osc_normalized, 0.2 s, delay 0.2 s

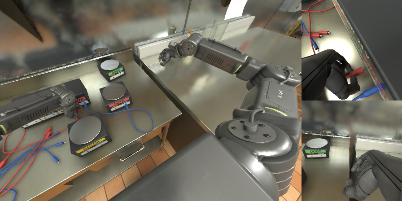R 561 -358 209, 21 50 -84, 94 -34 3, 10, tips 14 24 90, 15 55 91, 5 36 63, -8 34 55, -18 32 50. L 633 142 22, 34 -42 -84, 6 -88 47, 3, tips 15 -28 90, 15 -49 91, 5 -37 54, -8 -36 48, -18 -35 43. Base. Head -30 51. Camera 120 -40 553, 54 -32 -78, -51 -86 0

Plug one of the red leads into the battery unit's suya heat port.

[0.000, 0.000, 0.000, 0.000, 0.000, 0.000, 0.77, 0.000, 0.000, 0.000, 0.000, 0.000, 0.000, 0.000, 0.000, 0.000, 0.000, 0.000, 0.000, 0.000, 0.000, 0.000, 0.006, -0.001, 0.002, 0.000, 0.000, 0.000, 1.00, 0.000, 0.000, 0.000, 0.000, 0.000, 0.000, 0.000, 0.000, 0.000, 0.000, 0.000, 0.000, 0.000, 0.000, 0.000, 0.000, 0.000, 0.000, 0.000, 0.000]
